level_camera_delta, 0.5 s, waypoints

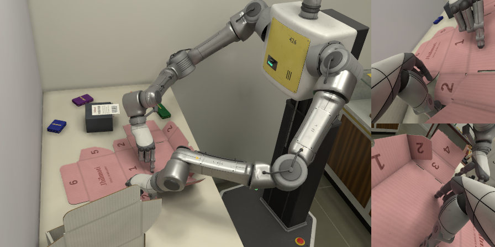R -82 1023 1166, -1 100 -2, 40 -1 -92, 74, tips 9 -12 132, 17 110 135, 7 47 80, -11 44 71. L -90 1024 963, -12 99 6, 88 14 -45, 31, tips 14 -17 124, 17 -82 124, 7 -47 80, -11 -44 72. Base. Camera 1037, 4 58 81, 100 -7 0

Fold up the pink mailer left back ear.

R502517503502500499485t501507501i501488503m500500500r500499501 L499492506501499501484t502491498i500500500m500500500r500500500 B500500500
